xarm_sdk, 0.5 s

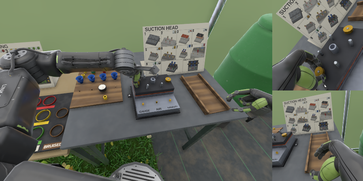R 446 -351 104, -4 72 -70, 100 8 2, 37, tips 15 21 124, 23 73 125, 7 73 125, -10 40 66, -21 39 59. L 499 85 101, 0 0 -100, -100 8 0, 18, tips 23 -31 124, 25 -65 126, 5 -63 124, -10 -41 57, -22 -41 52. Base. Head 10 49. Camera 100 13 509, 64 12 -76, 18 -98 0
right.set_servo_cartesian([445.5, -351.2, 104.2, 178.3, -45.8, 95.9])
right.set_gripper_position(326)
right.move_thumb(14.9, 20.8, 124.4)
right.move_index(23.3, 72.7, 125.2)
right.move_middle(6.6, 72.6, 125.3)
right.move_ring(-9.8, 40.2, 65.9)
right.move_little(-21.0, 39.1, 59.1)
left.set_servo_cartesian([499.1, 84.8, 101.1, 179.7, 0.3, -94.6])
left.set_gripper_position(157)
left.move_thumb(22.5, -31.5, 123.5)
left.move_index(24.9, -65.0, 125.8)
left.move_middle(5.2, -63.4, 124.4)
left.move_ring(-9.6, -41.1, 57.0)
left.move_little(-21.6, -41.1, 51.8)
base.move(0.0, 0.0, 0.0)
head.move(10.3, 48.9)

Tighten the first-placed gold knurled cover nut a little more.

right.set_servo_cartesian([445.0, -351.1, 104.4, 178.3, -45.8, 95.9])
right.set_gripper_position(328)
right.move_thumb(15.0, 20.9, 124.4)
right.move_ring(-9.8, 40.1, 65.9)
right.move_little(-21.5, 39.2, 58.6)
left.set_servo_cartesian([498.2, 83.9, 104.0, 179.7, 0.0, -100.4])
left.set_gripper_position(24)
left.move_thumb(14.2, -65.6, 106.6)
left.move_index(21.2, -43.8, 117.7)
left.move_middle(6.0, -48.9, 117.5)
left.move_ring(-10.8, -43.7, 55.4)
left.move_little(-21.6, -42.1, 50.8)
base.move(-0.1, -0.1, 0.0)
